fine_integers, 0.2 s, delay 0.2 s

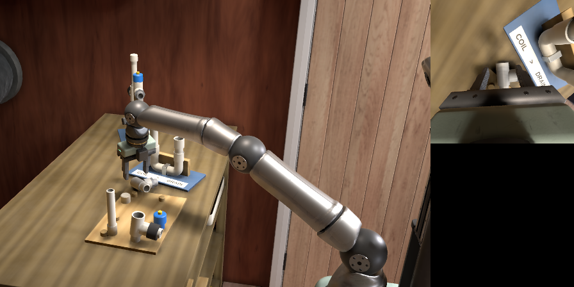R 715 -274 59, 11 -19 -98, -71 -70 6, 60. Base. Camera 296 1071 783, 11 -91 -40, -99 -14 4
71484,-27386,5902,27617,-11475,2614,5994,0,0,0

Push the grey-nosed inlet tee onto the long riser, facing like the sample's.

71811,-27930,3097,27611,-11476,2614,5994,3,2,0
